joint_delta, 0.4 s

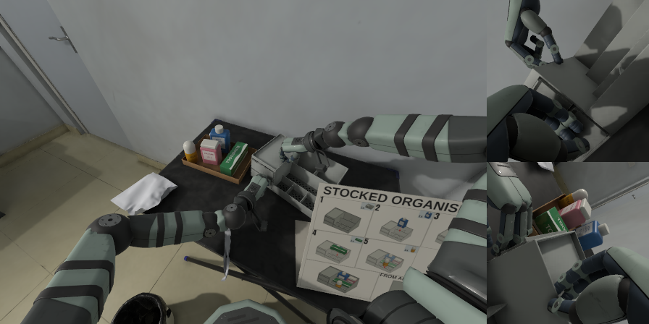R joints 142 47 18 103 8 -17 -86, 547 -260 860, 21 -2 -98, 59 80 11, 0, tips 13 32 104, 20 46 104, 5 42 104, -8 36 47. L joints 72 10 70 94 -24 42 -107, 511 -180 774, 49 -45 -75, -53 52 -67, 5, tips 13 -30 105, 18 -48 105, 3 -46 104, -10 -49 102. Torso joints 595. Base. Head -12 46. Camera 132 -18 1329, 67 -14 -73, -20 -98 0

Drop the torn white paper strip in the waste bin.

R494499499500499501498500t500509497i500498500m500496498r500500500 L525534531569540533508501t500500500i500500500m500497501r500500500 B500500500 E501500
